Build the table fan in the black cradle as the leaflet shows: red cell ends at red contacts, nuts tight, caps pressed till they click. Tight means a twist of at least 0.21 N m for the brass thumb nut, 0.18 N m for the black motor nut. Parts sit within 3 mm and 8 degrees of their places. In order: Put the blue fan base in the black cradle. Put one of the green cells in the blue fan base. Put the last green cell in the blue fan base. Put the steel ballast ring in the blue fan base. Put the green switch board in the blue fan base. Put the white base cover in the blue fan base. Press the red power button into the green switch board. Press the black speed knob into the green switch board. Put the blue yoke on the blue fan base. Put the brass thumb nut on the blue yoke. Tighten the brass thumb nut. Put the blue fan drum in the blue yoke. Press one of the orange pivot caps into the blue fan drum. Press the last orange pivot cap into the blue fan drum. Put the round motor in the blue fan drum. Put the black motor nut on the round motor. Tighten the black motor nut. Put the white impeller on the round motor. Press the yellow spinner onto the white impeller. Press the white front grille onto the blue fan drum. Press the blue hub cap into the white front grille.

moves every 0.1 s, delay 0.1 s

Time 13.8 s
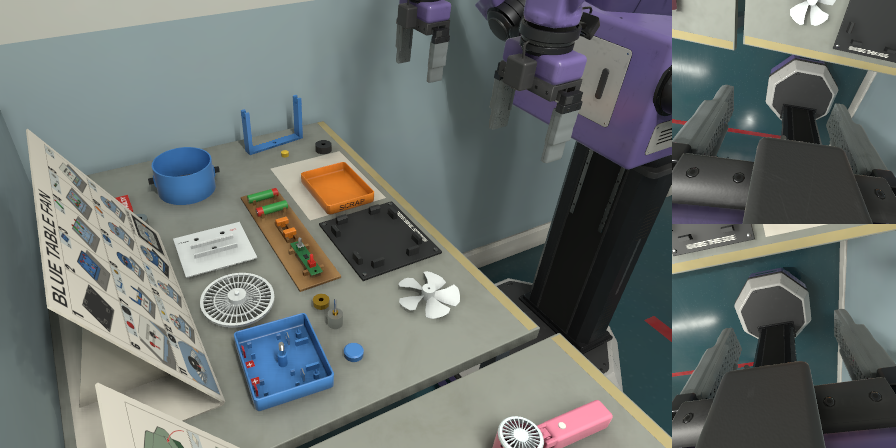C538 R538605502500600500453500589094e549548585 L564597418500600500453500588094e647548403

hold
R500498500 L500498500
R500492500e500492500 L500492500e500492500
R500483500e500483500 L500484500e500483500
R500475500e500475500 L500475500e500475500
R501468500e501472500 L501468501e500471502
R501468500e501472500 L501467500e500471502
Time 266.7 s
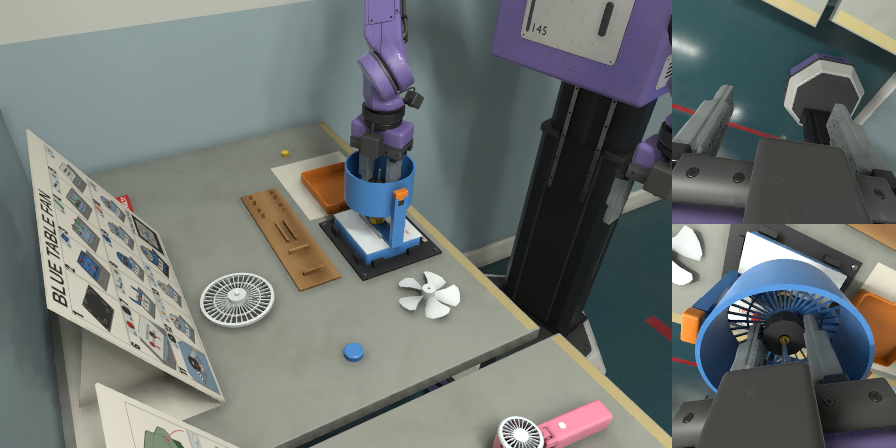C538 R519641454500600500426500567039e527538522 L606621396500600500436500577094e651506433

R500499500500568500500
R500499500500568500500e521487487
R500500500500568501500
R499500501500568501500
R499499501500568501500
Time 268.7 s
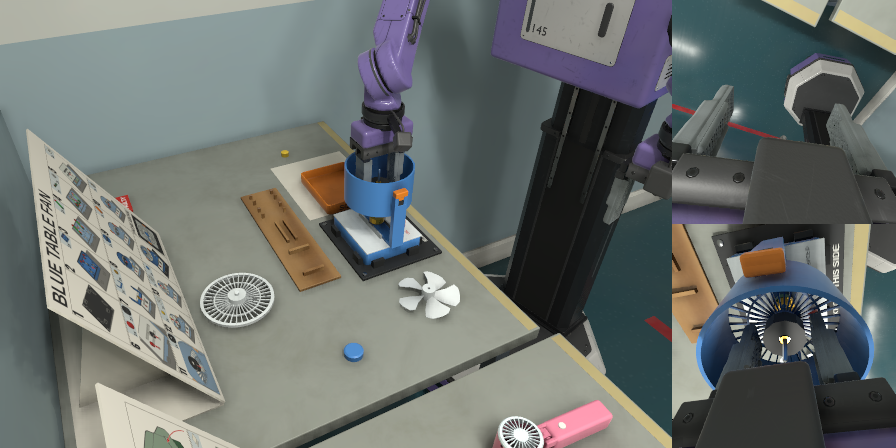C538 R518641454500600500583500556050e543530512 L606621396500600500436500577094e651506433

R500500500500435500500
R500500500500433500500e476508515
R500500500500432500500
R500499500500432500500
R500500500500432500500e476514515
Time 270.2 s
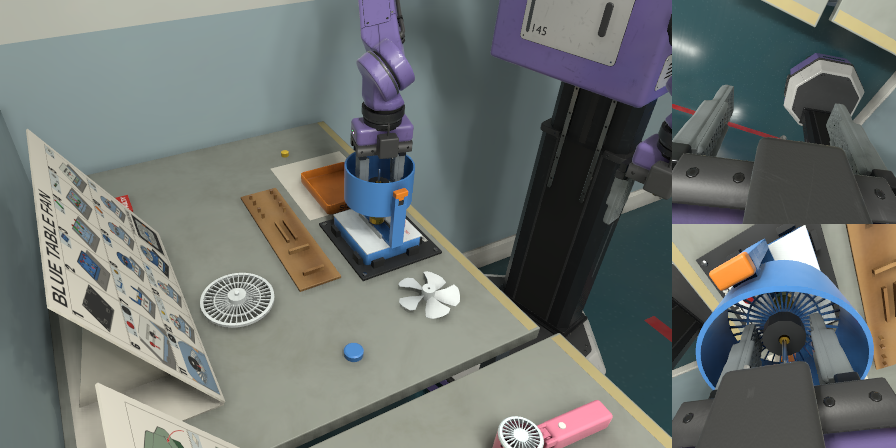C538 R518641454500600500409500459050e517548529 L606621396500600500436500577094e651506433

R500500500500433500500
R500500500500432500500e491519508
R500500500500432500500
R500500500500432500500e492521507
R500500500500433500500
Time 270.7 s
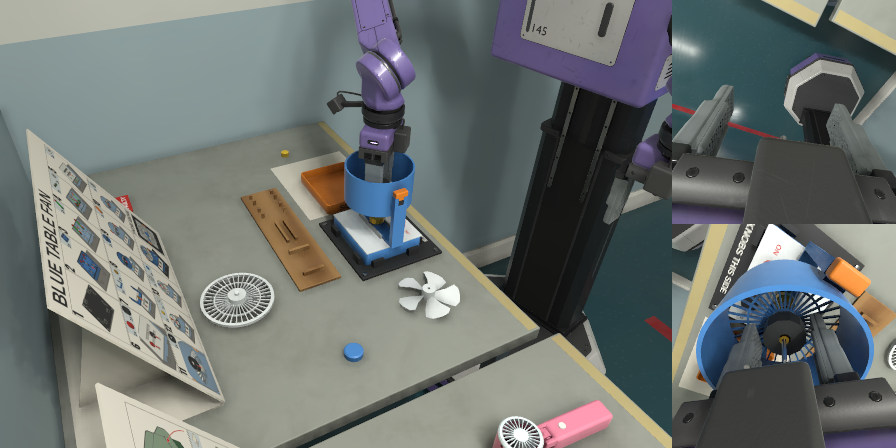C538 R518641454500600500485500401050e514556532 L606621396500600500436500577094e651506433

R500500500500439500500
R499500500500447500500
R500500500500464500500e497511504
R500500500500481500500
hold
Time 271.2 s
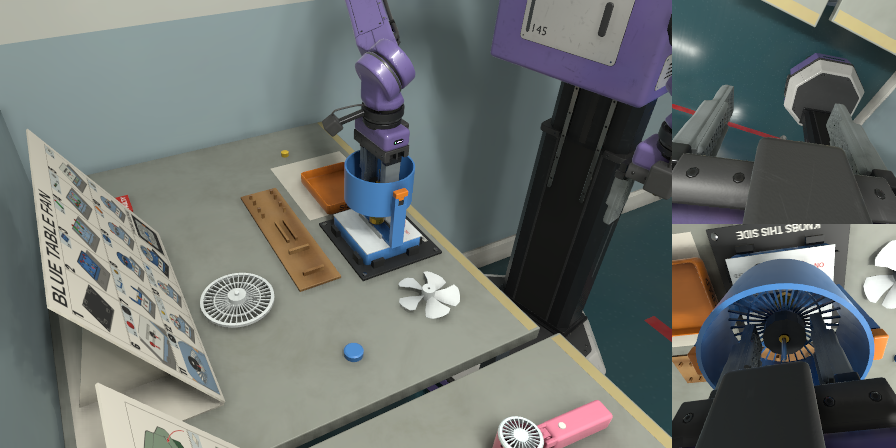C538 R518640454500600500558500418050e512562534 L606621396500600500436500577094e651506433

hold
hold
R500500500500500500460
R500500500500500500460
R500500500500500500490
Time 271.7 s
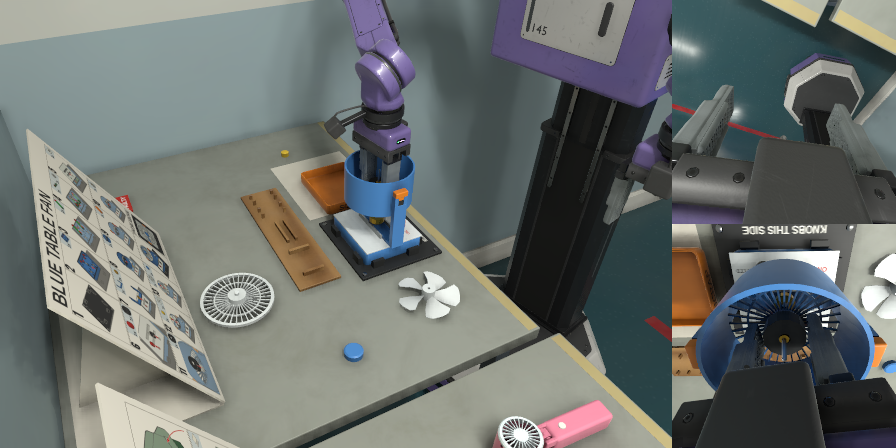C538 R518641454500600500560500420039e512562534 L606621396500600500436500577094e651506433

R500500500500500500490
R500500500500501500490
R500500500500514500500
R501500500499531500500
R501500500499549500500
R501500500499561500500e504485496
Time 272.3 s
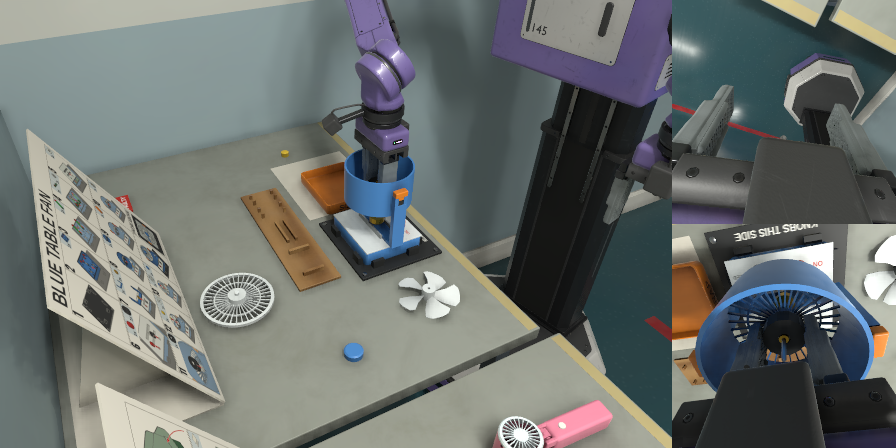C538 R518641454500600500535500406039e513559533 L606621396500600500436500577094e651506433

R500500500500568500500
R500500500500571500500
R500500500500572500500e508482493
R500500500500572500500
R500500500500571500500
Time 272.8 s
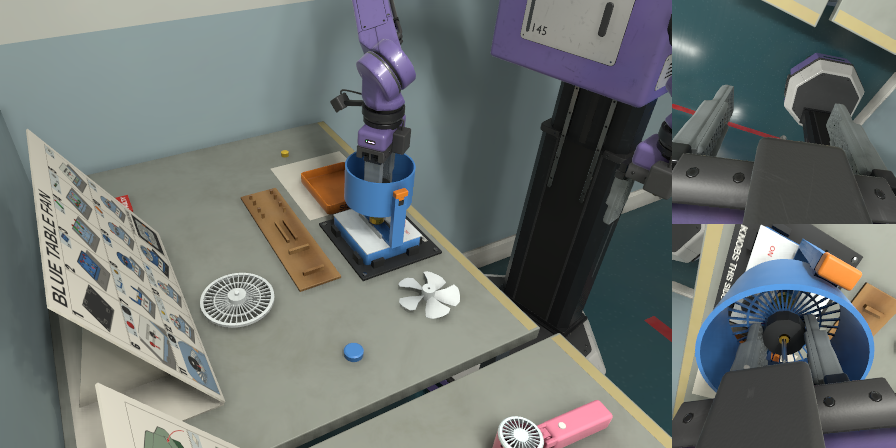C538 R518641454500600500438500422039e516551531 L606621396500600500436500577094e651506433

R500500500500571500500e511481491
R500500500500571500500
R500500500500572500500
R500500500500572500500e515481489
R500500500500572500500
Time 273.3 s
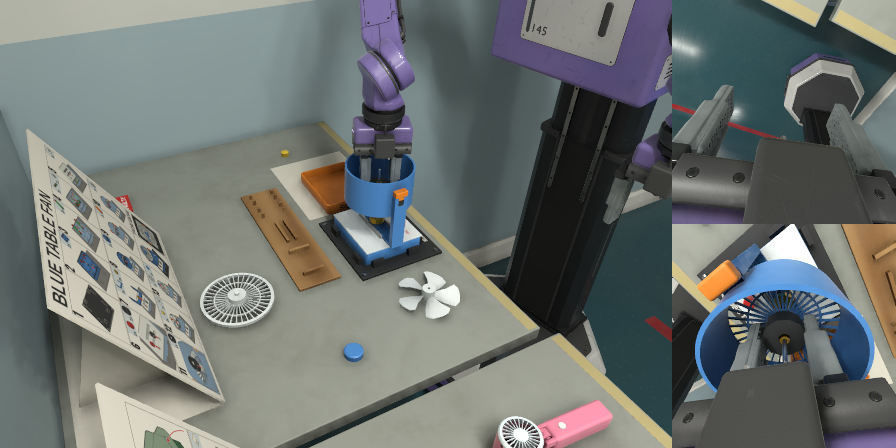C538 R519641454500600500401500515039e521543526 L606621396500600500436500577094e651506433

R500500500500572500500
R499500500500571500500e519483487
R499500500500565500500
R499500501500556500500
R499500501500538500500
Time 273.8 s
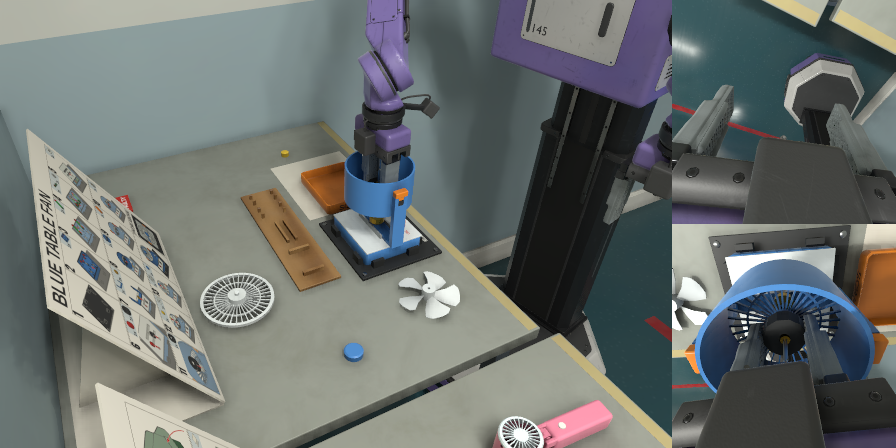C538 R519641454500600500459500591039e529536521 L606621396500600500436500577094e651506433

R499500500500520500500
hold
R500500500
hold
hold
R500500500500504500500
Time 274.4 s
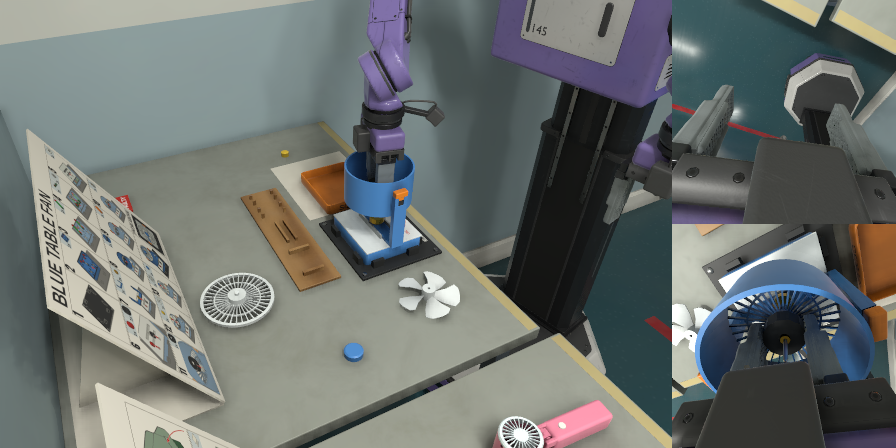C538 R518641454500600500475500597039e531535520 L606621396500600500436500577094e651506433

R500500500500508500500
R500500500500511500500
R499500500500511500500
R499500500500511500500
R499500500500511500500
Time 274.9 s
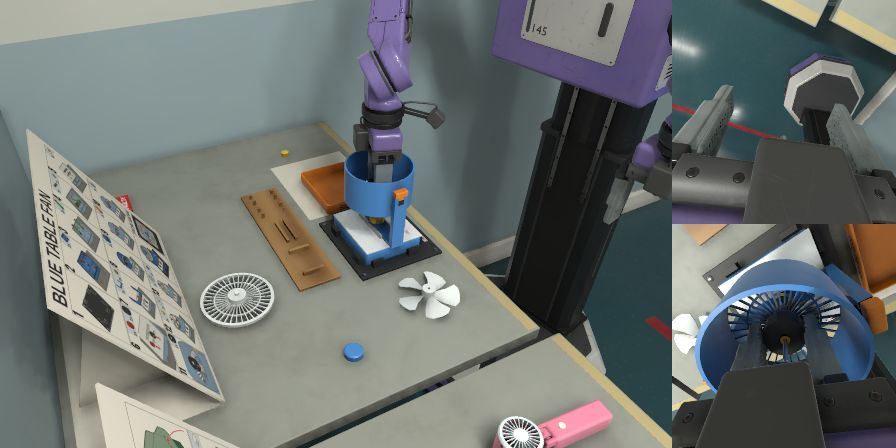C538 R518641454500600500489500599039e532534519 L606621396500600500436500577094e651506433

R500500500500511500500e502499499
R500500500500512500500
R500500500500512500500
R500500500500512500500
R500500500500511500500
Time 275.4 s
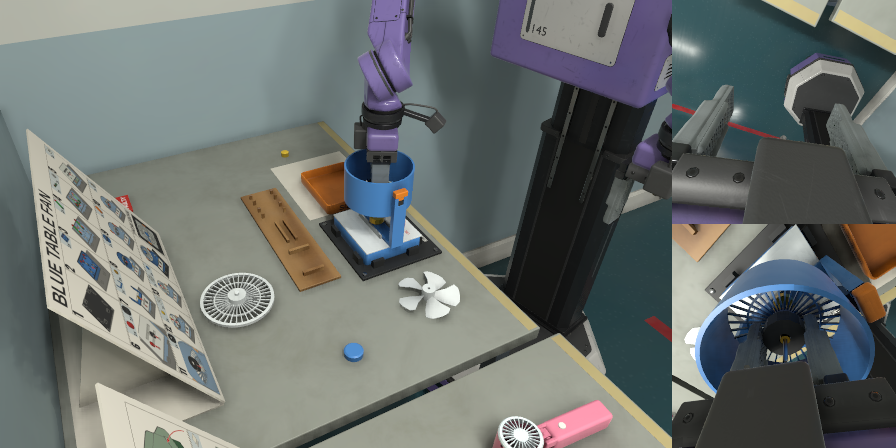C538 R518641454500600500506500600039e534534518 L606621396500600500436500577094e651506433

R500500500500511500500
R500500500500511500500
R500500500500511500500
R500500500500512500500
R499500500500511500500
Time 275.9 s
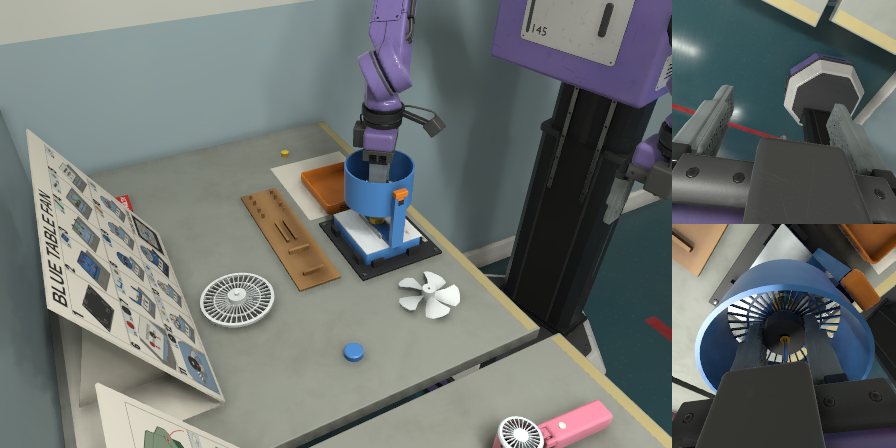C538 R518641454500600500520500598039e535533517 L606621396500600500436500577094e651506433

R499500500500509500500
R499500500500507500500
R500500500500505500500
R500500500500504500500
R500500500500500500500
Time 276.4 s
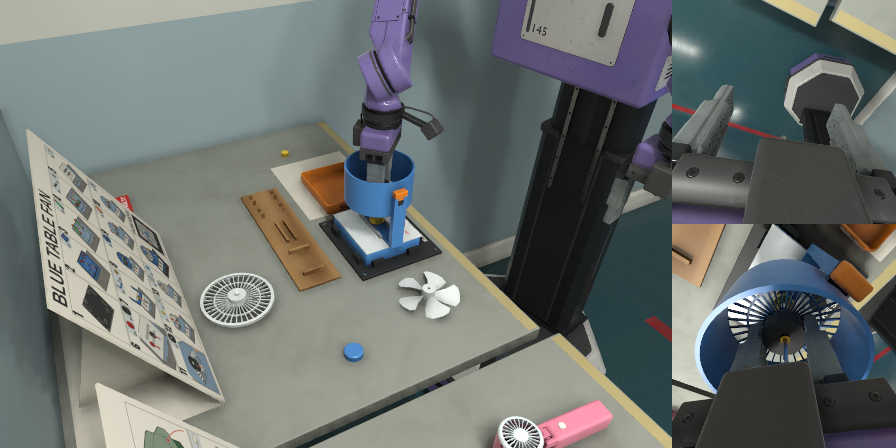C538 R518641454500600500531500595039e537532516 L606621396500600500436500577094e652506433

hold
hold
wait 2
R500500500500502500500
R500500501500505500500
R500500501500508500500
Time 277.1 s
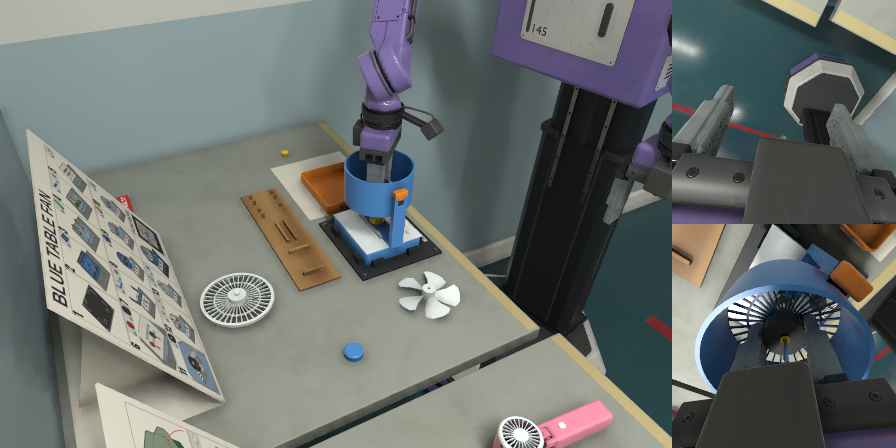C538 R518641454500600500532500595039e537532516 L606621396500600500436500577094e652506433

R500500501500509500500
R500500500500507500500
hold
hold
hold
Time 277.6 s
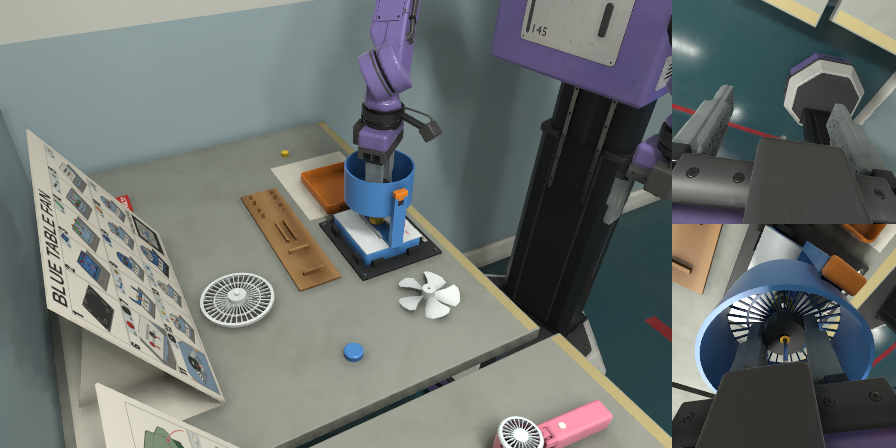C538 R518641454500600500539500592039e538532515 L606621396500600500436500577094e652506433

R499500501500501500511
hold
hold
hold
hold
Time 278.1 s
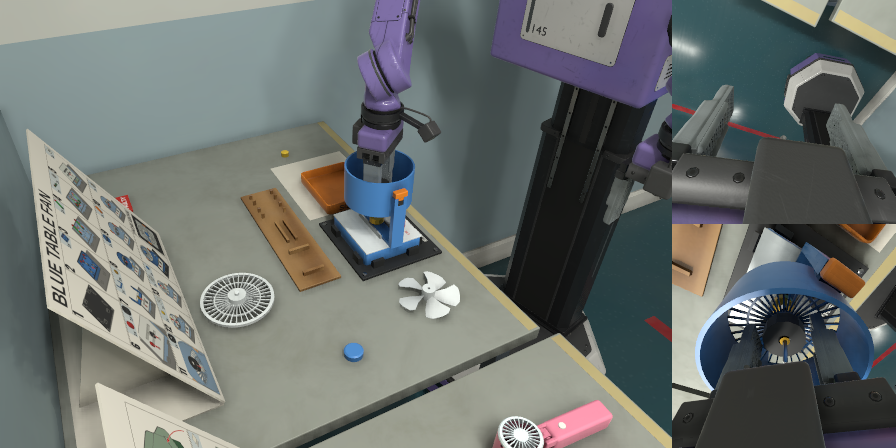C538 R518641454500600500540500592050e538532515 L606621396500600500436500577094e651506433

hold
R501479499 L489506503500509500460
R501459500 L477512507500520500460
R500444500 L463520512500533500461
R499444504e506474523 L453524515500541500500
R496460522 L447528517500547501500
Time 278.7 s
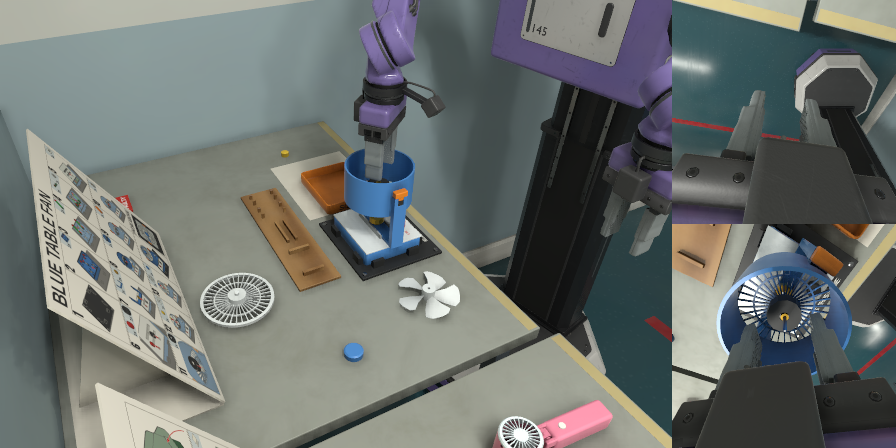C538 R518625454500600500540501591050e540524521 L596626399501600500463500593037e645510428

R492479543 L444529518500549501500
R489494560 L443530518500550501500
R489499566 L443529519500550501500
R489501568e494482547 L443529518500550501500
R490501567e495485548 L443529518500549501500
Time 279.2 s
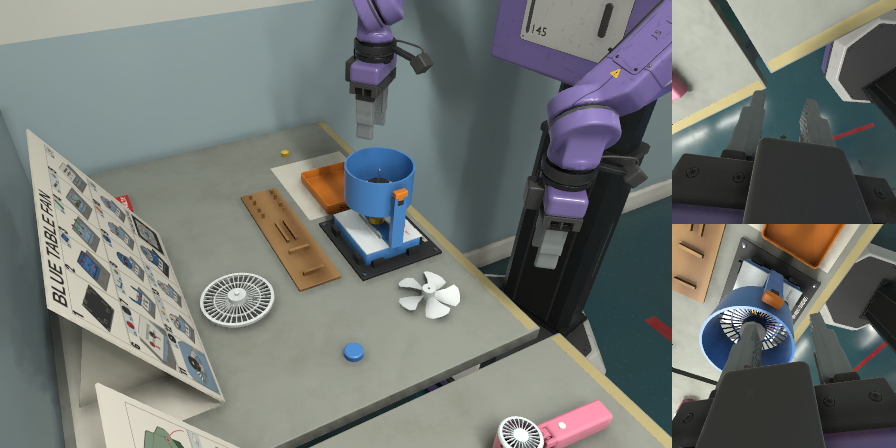C538 R514620476500600499540501592050e539514538 L572639406501600500534500594037e629524419

R490502567e497487549 L443530517500549501500
R490502567e500489548 L443530518500549501500
R489502567e502492548 L444530518500549501500
R490502565e504494547 L446529517500548501500
R492502556e504497540 L454525515500541501500
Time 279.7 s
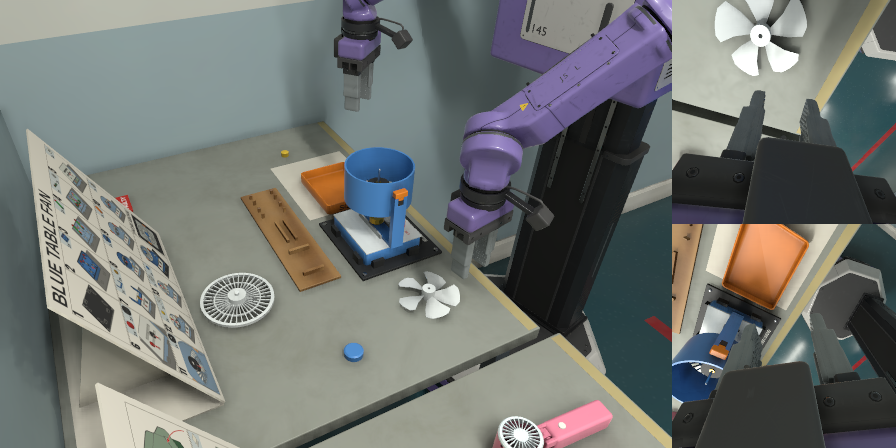C538 R509620504500600499540501591050e539509559 L548651413501600500588499548037e613544416

R494502543 L464519512500532501500
R497501527 L478511507500519501500
hold
L497501500500503501500
hold
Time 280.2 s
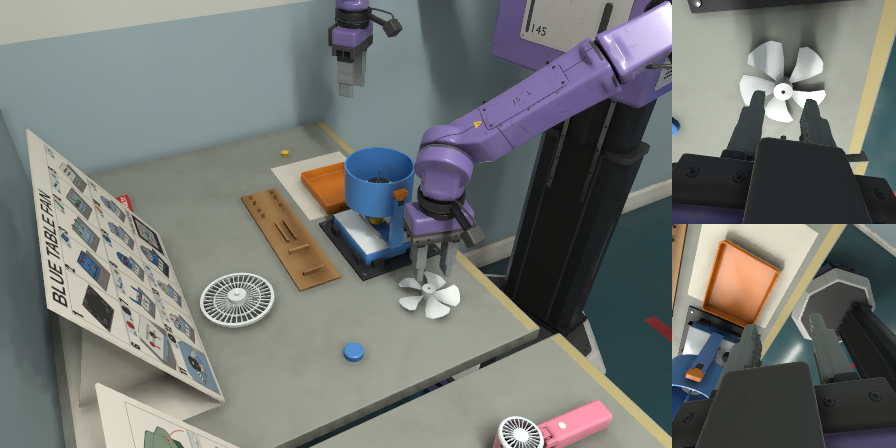C538 R507621515500600500540500592050e540509568 L539656416501600500598499521037e607553418

hold
hold
hold
L500510500500500501500
L500521499
